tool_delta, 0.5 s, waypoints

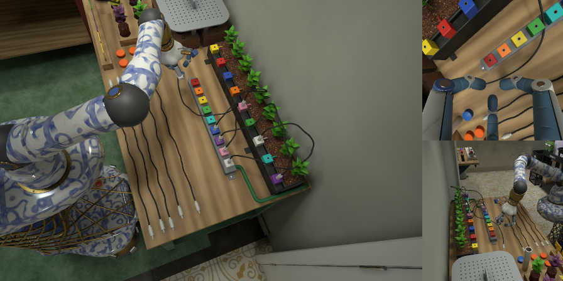R -35 808 660, 33 94 10, -67 31 -67, 27, tips 0 -21 132, 18 11 133, -18 11 133. Base. Camera 929, 9 90 42, 100 -9 0

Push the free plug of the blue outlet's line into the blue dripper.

R437493571464493561501t500500500i501500500m500500500 B500501500
